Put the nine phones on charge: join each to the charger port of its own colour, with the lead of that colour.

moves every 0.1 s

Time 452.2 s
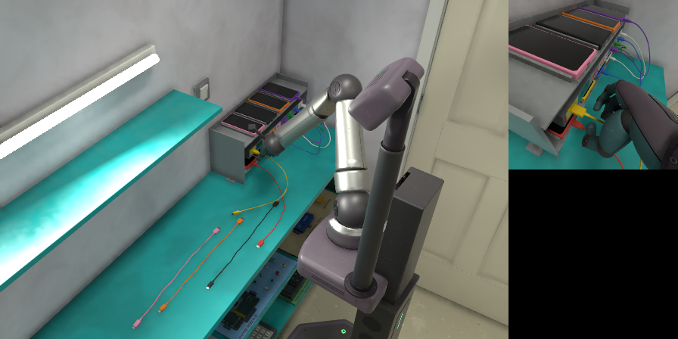C540 R511809643460589521545499589011t517529606i517566608m507543574r490540566l479539559e571697580

R508488494t500502500i500498500
R513479488500499500500t501503499i501497499m500500499r500500499l500500499e513482483
R512479478500494500500t500501499i500499499
R505488470500488501500t500498500i500502500m500500501l500500501
R494504463500482501500t500496501i499504501r500500501l500500501
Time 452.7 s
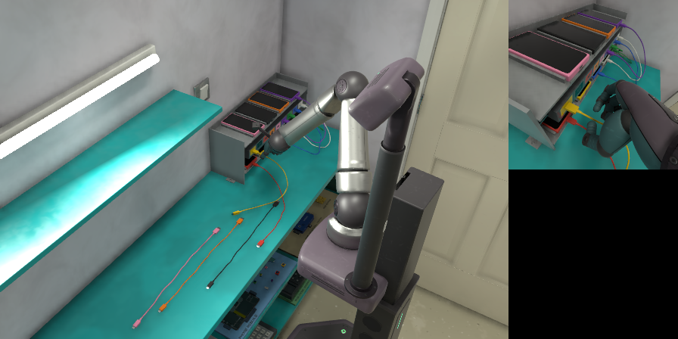C540 R514803638458589519540499592009t517530606i518564607m507543573r490540565l479539559e575691574

R487515459500479501500t500496501
R482522456500477501500
R481525455500476501500e515520520
R480525455500476501500e516525523
R480526455500476502500e515528524
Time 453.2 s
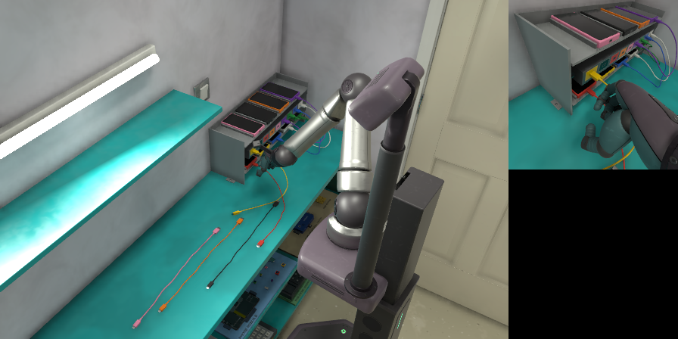C540 R507811621454589505511499599014t517526607i517567608m507543574r490540566l479539560e580696579

R479525455500476502500e512530524
R480526455500476502500e509532523
R480527457500476501500e507534524
R482529459500477501500
R483530462499477501500
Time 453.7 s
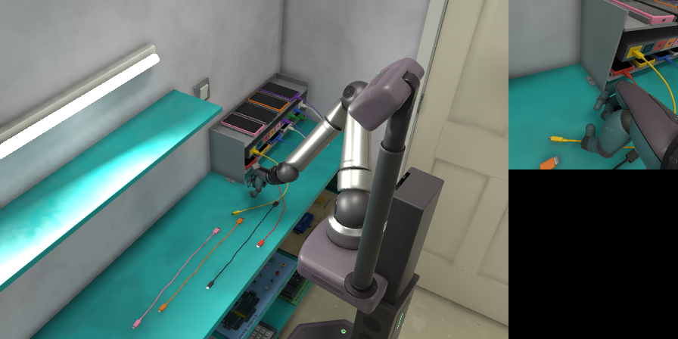C540 R499822603453588490478499597014t517526607i517567608m507543574r490540566l479539560e584708588

R485530466499479501500
R490522476500485501500
R495512486
hold
R500500498500499500500
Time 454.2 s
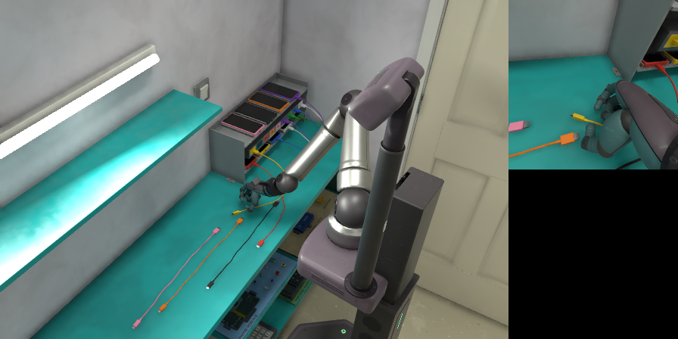C540 R494830594455587481459499591014t517526607i517567608m507543574r490540566l479539560e584719594

hold
hold
hold
R493504500498500498500
R486508500497500495500
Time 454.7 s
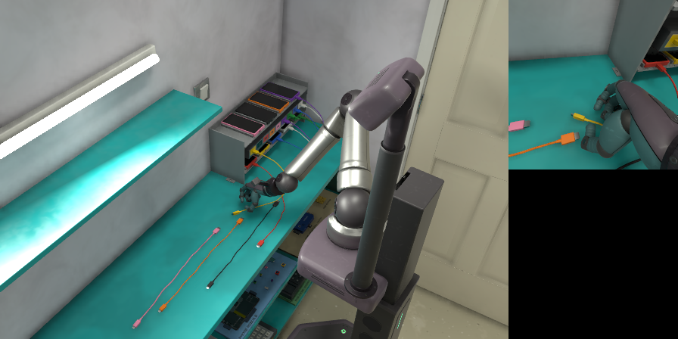C540 R494831594456587480459500591014t517526607i517567608m507543574r490540566l479539560e584718594

R479511500495500493500
R478512500495501493500
R483514499
R491517499
R497516500500500499500
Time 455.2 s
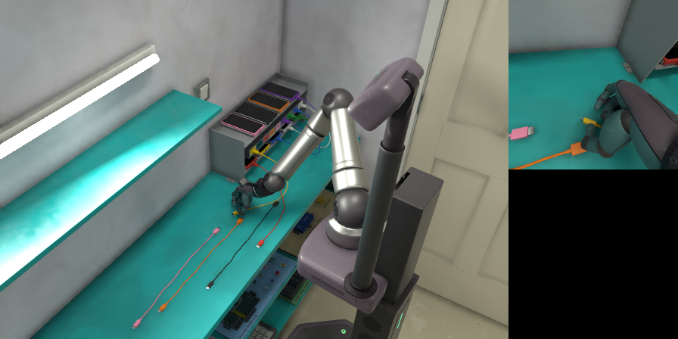C540 R487836594462589475460508591014t517526607i517567608m507543574r490540566l479539560e570717594

R499512503
R498506505
R497502507
R497499508501500500500
R497497507502500501500t500501500i500499500
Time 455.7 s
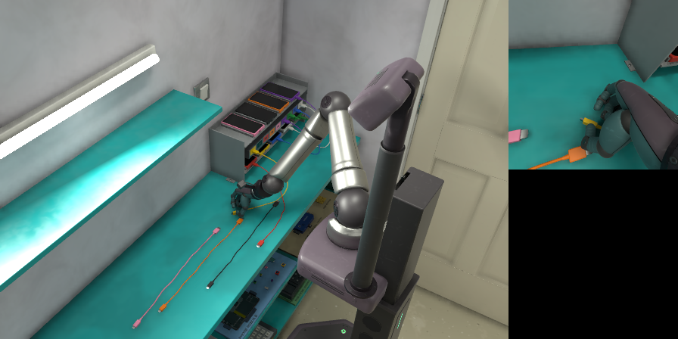C540 R486839596463589475460508591014t517526607i517567608m507543574r490540566l479539560e568720595

R497497506503500501500t500503499i500497499m500500499r500500499l500500499
R498497505505500502500t500506498i501495498m500500497r500500497l500500497
R498498505505500503500t500508497i501493497l501500497
R498500504505500503500t500501501i500499501m500500501r500500501l500500501
R499501503504500502500t500499501i500500501r500500502l500500502
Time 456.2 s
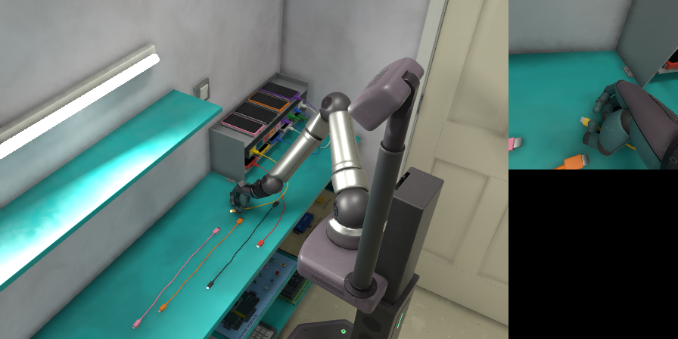C540 R485839599460590480460502591005t517533605i518561606m507543572r490540564l479539557e570722596

R499502502t500497502i499502502l500500502
R499502504i500501501
R497501506
R496501510e501504502
R495501511e501505502
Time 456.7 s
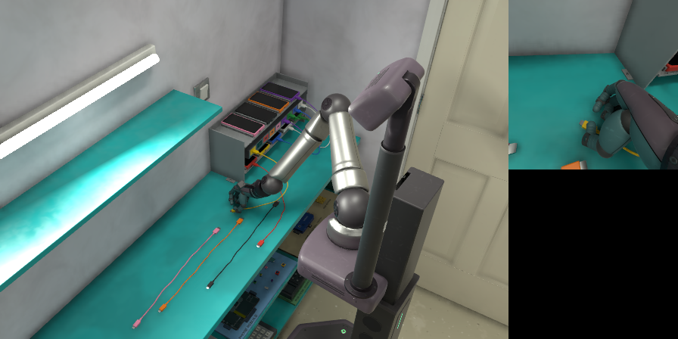C540 R484839601460590482460500591008t518530606i518563608m507543574r490540566l479539559e569723596

R496501509e502504502
Re500502501
hold
hold
hold
R502492499t499498500i499502500
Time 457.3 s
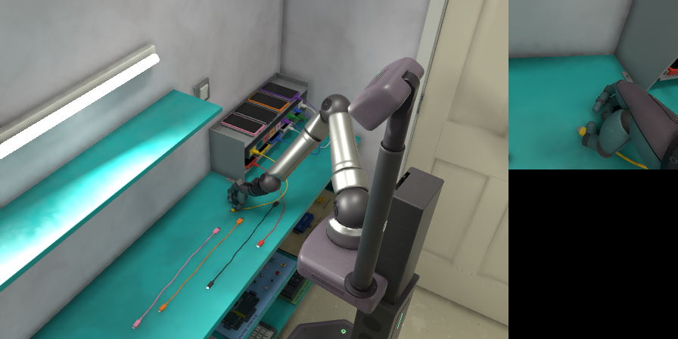C540 R483840603460590482460500591008t518530606i518563608m507543574r490540566l479539559e570724597

R505485498500498500500
R512480495500492500500
R520480492500486500500
R525482489500482500500
R527483489500481500500
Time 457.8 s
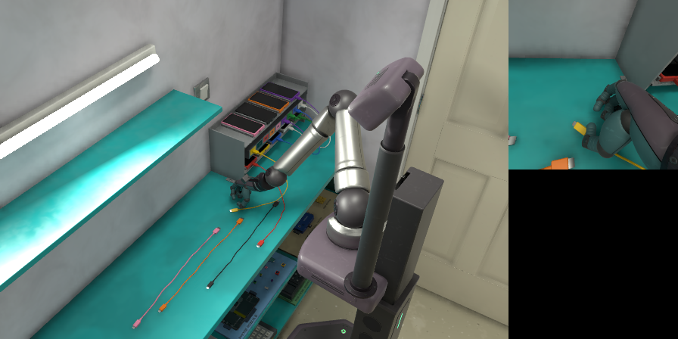C540 R488833601462590478449500586011t517528606i517565608m507543574r490540566l479539559e577719594

R520488491500486501500t501500500
hold
hold
R501499499500499500500
hold
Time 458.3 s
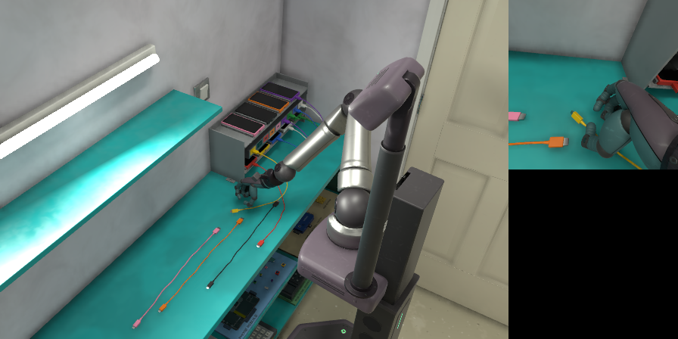C540 R493831599465590473439500579011t518528606i517565608m507543574r490540566l479539559e586718593

hold
hold
hold
R497503497499507499500
R493506494497515498500
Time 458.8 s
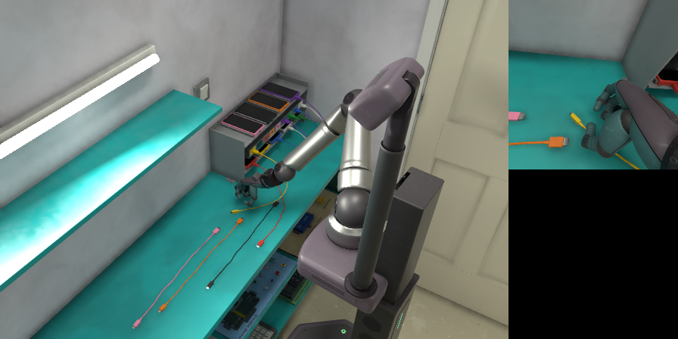C540 R493831599465590473440500580011t518528606i517565608m507543574r490540566l479539559e585717593

R490509491496522497500
R488510490496524497500
R489510490496525498500
R489510491496524498500
R493512493497518499500
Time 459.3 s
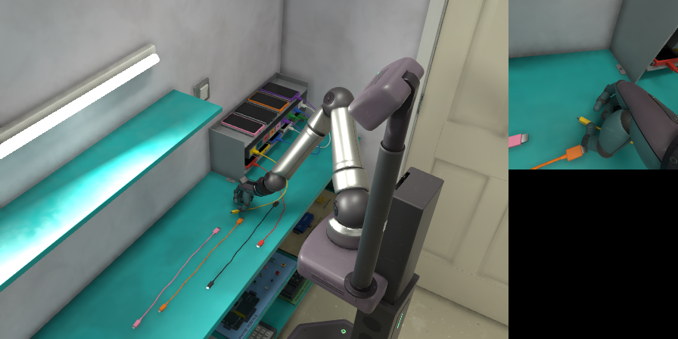C540 R488835596460589480468507594011t518528606i517565608m507543574r490540566l479539559e569716593

R496514496
R499513500
R500510503
R499505506
R498502507i500499500
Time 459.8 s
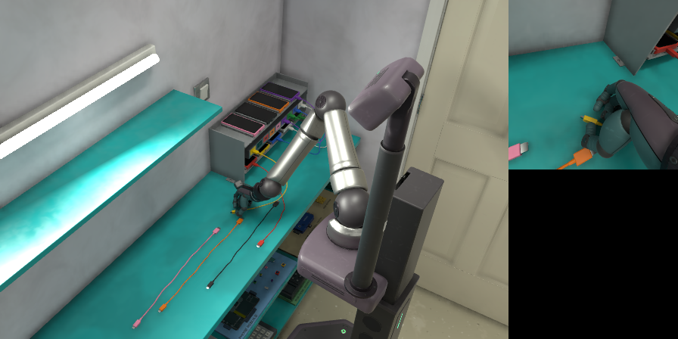C540 R486839596459589482476508597011t518528606i517565608m507543574r490540566l479539559e564719594

R498500507501500500500t500503499i501497499m500500499r500500499
R499498506502500500500t500504500i501496500m499500500r499500500e502502501
R499497505504500501500t500502499i500498499
R499497504505500501500t500504499i500496498m500500498r500500498l500500498
R499499504506500502500t500506498i501494497m501500497r500500497l501500497
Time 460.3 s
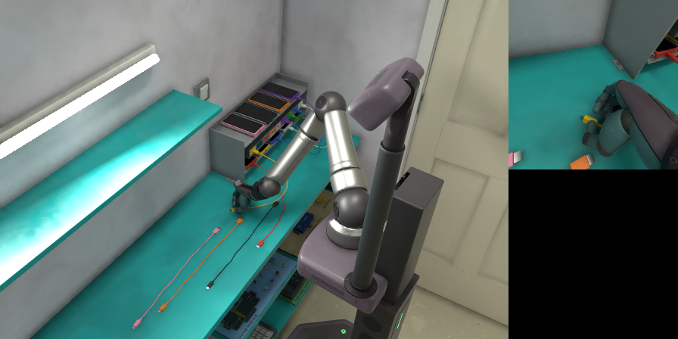C540 R486839599458590485476505597006t518532605i518562607m506543573r490540565l479539559e565720595

R499500504506500502500t500506498i501494498m500500497r500500497
R500502503t500498501i500501501m500500503r500500502l500500502
R500503502t500500501i500500501m500500502r500500502l500500502
Rt500497502i500501502m500501503r500500503l500500502
R501501500t500502500i500497500m500501499r500500499l500500499
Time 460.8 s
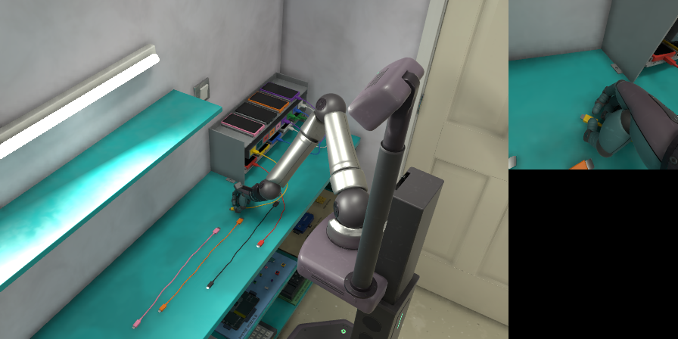C540 R485839600457590490476500597000t518535605i519558607m506543573r490540565l479539559e565723596

Rt499499501i499501501m500500501r500500501l500500501
Rt499499502m500500501
Rt499498502
hold
Rt499497502i500501500
Rt498497502
R501501498
R501502495
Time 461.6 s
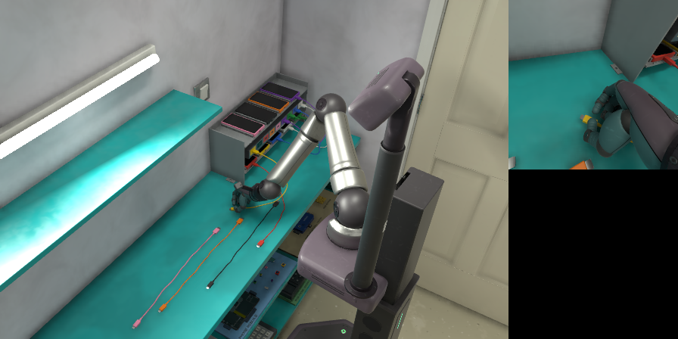C540 R485839600457590490476500597002t518535606i518560608m506544574r490540566l478539560e565723596

R502503494t498495502i500501500
R502504495t498494503
R502505496
R501505498t498494504
R501507498t497494504
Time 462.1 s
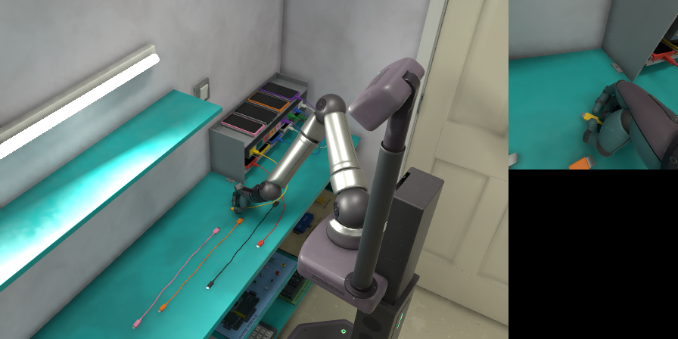C540 R485840599457590490476500597003t518534605i518561608m506544574r490540566l478539560e565723596

R501507498
R501508498
hold
Rt498499503i500495500
Rt498500503
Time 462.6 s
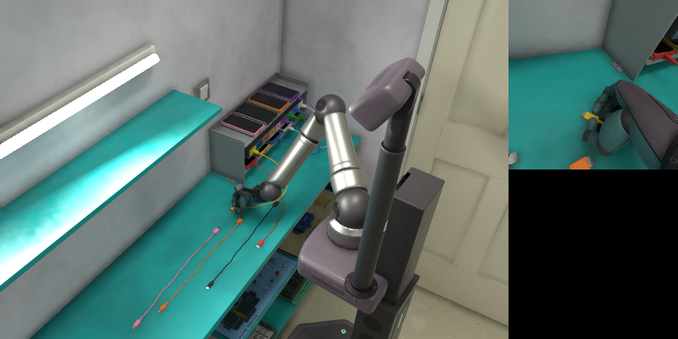C540 R485840599457590490476500597000t519536603i518559608m506544574r490540566l478539560e565724596

Rt499500503i501495500
Rt498501503i500500499
Ri500500499
Rt498501503
Rt498501504
Ri500499500
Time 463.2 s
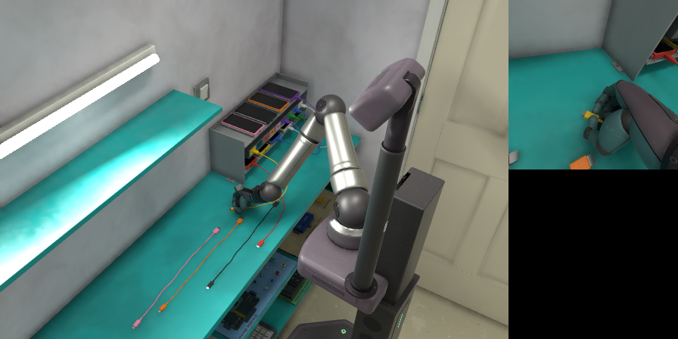C540 R486840599457590490476499597000t520539603i518560608m506544574r490540566l478539560e565724596

Rt498498504
Rt498498502i501496498m500500499r500500499l501500499
R501503500m500500498r500500498l501500498
R501499499m500500497r500500497
R501492499i500496499l500501498
R501483498t498500502i500496499m500500498r500501498
